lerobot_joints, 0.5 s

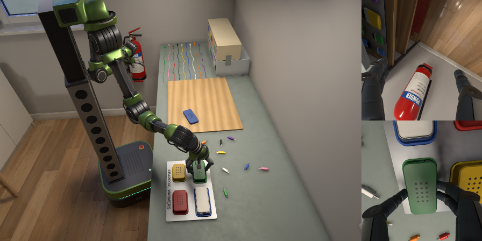R joints 71 20 87 30 -80 132, 312 -719 895, -1 0 -100, -94 34 1, 50, tips 0 -34 144, 12 34 146, -12 34 146. L joints 33 -23 128 -28 -111 -35, 281 428 865, 33 34 -88, -94 6 -33, 126, tips 0 75 145, 12 -74 147, -12 -74 147. Torso joints 651. Base. Camera 21 -1331 1813, 25 70 -67, 92 -38 -6
{"right_j1.pos": 70.5, "right_j2.pos": 20.1, "right_j3.pos": 86.8, "right_j4.pos": 29.8, "right_j5.pos": -80.3, "right_j6.pos": 131.5, "right_grip.pos": 40, "right_thumb_x.pos": 0.0, "right_thumb_y.pos": -33.6, "right_thumb_z.pos": 144.1, "right_index_x.pos": 11.5, "right_index_y.pos": 33.7, "right_index_z.pos": 146.2, "right_middle_x.pos": -11.5, "right_middle_y.pos": 33.6, "right_middle_z.pos": 146.3, "left_j1.pos": 33.1, "left_j2.pos": -22.8, "left_j3.pos": 127.7, "left_j4.pos": -28.3, "left_j5.pos": -110.6, "left_j6.pos": -34.7, "left_grip.pos": 100, "left_thumb_x.pos": 0.0, "left_thumb_y.pos": 75.2, "left_thumb_z.pos": 145.4, "left_index_x.pos": 11.5, "left_index_y.pos": -74.1, "left_index_z.pos": 146.5, "left_middle_x.pos": -11.5, "left_middle_y.pos": -74.1, "left_middle_z.pos": 146.5, "t1.pos": 651.2, "forward.pos": 0.0, "left.pos": 0.0, "turn_left.pos": 0.0}

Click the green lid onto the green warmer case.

{"right_j1.pos": 70.6, "right_j2.pos": 20.0, "right_j3.pos": 84.6, "right_j4.pos": 30.0, "right_j5.pos": -78.7, "right_j6.pos": 130.5, "right_grip.pos": 28, "right_thumb_x.pos": 0.0, "right_thumb_y.pos": -0.6, "right_thumb_z.pos": 132.6, "right_index_x.pos": 11.5, "right_index_y.pos": 4.7, "right_index_z.pos": 138.3, "right_middle_x.pos": -11.5, "right_middle_y.pos": 4.5, "right_middle_z.pos": 138.4, "left_j1.pos": 32.6, "left_j2.pos": -22.8, "left_j3.pos": 128.0, "left_j4.pos": -28.5, "left_j5.pos": -111.0, "left_j6.pos": -34.5, "left_grip.pos": 100, "left_thumb_x.pos": 0.0, "left_thumb_y.pos": 75.2, "left_thumb_z.pos": 145.4, "left_index_x.pos": 11.5, "left_index_y.pos": -74.1, "left_index_z.pos": 146.5, "left_middle_x.pos": -11.5, "left_middle_y.pos": -74.1, "left_middle_z.pos": 146.5, "t1.pos": 650.0, "forward.pos": 0.0, "left.pos": 0.0, "turn_left.pos": 0.0}
